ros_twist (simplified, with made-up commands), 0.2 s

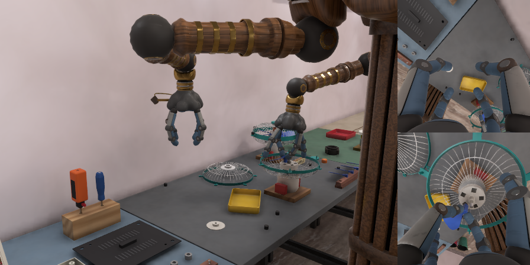R 467 -10 181, -4 17 -98, -99 -10 2, 7, tips 0 -13 178, 115 0 177, 0 13 178, -115 0 177. L 499 439 298, -1 0 -100, 93 36 -1, 82, tips 0 51 178, 51 0 178, 0 -51 178, -51 0 178. Base. Camera -731 1031 653, 86 -45 -24, -47 -89 0

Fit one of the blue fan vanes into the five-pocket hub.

right_twist: {linear: {x: 0.002, y: 0.005, z: -0.018}, angular: {x: 0.03, y: -0.10, z: -0.09}}
right_gripper: {position: 0.000}
right_thumb: {thumb_x: 0.000, thumb_y: 0.000, thumb_z: 0.000}
right_index: {index_x: 0.000, index_y: 0.000, index_z: 0.000}
right_middle: {middle_x: 0.000, middle_y: 0.000, middle_z: 0.000}
right_ring: {ring_x: 0.000, ring_y: 0.000, ring_z: 0.000}
left_twist: {linear: {x: 0.000, y: 0.000, z: 0.000}, angular: {x: 0.00, y: 0.00, z: 0.00}}
left_gripper: {position: 0.082}
left_thumb: {thumb_x: 0.000, thumb_y: 0.000, thumb_z: 0.000}
left_index: {index_x: 0.000, index_y: 0.000, index_z: 0.000}
left_middle: {middle_x: 0.000, middle_y: 0.000, middle_z: 0.000}
left_ring: {ring_x: 0.000, ring_y: 0.000, ring_z: 0.000}
cmd_vel: {linear: {x: 0.000, y: 0.000}, angular: {z: 0.00}}
